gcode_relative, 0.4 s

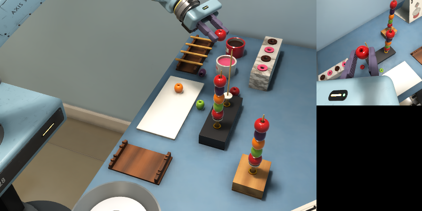R 527 427 244, 84 -38 -38, -41 -91 0, 28. Camera 739 -334 740, -33 66 -68, 91 40 -5

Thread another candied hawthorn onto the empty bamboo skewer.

G91 G1 X32.7 Y-15.0 Z-4.4 A0.0 B0.0 C0.0 S27.4
